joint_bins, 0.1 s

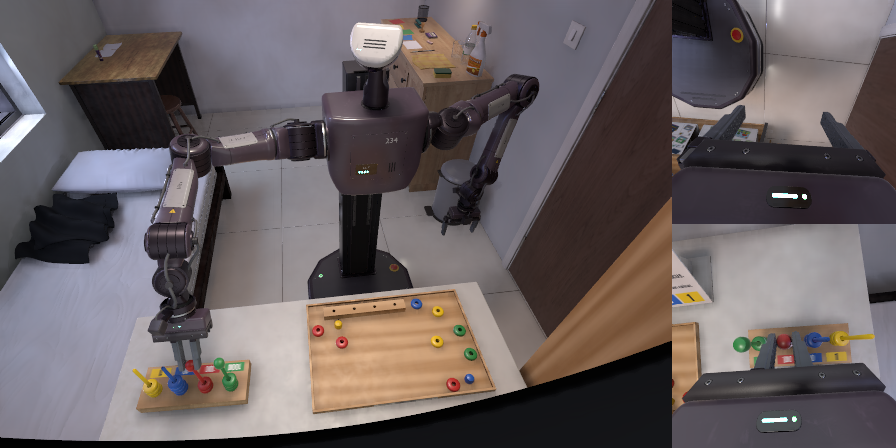R joints 120 70 -123 77 -58 6 -79, 610 -512 930, 50 -2 -87, -4 -100 0, 22. L joints 63 118 -143 130 -14 -26 74, 53 379 644, 0 0 -100, 0 100 0, 110. Torso joints 632. Base. Camera 976 -222 1697, -70 8 -71, 12 99 -1

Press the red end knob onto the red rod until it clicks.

128 129 128 129 128 128 128 86 128 128 128 128 128 128 128 255 128 128 128 128
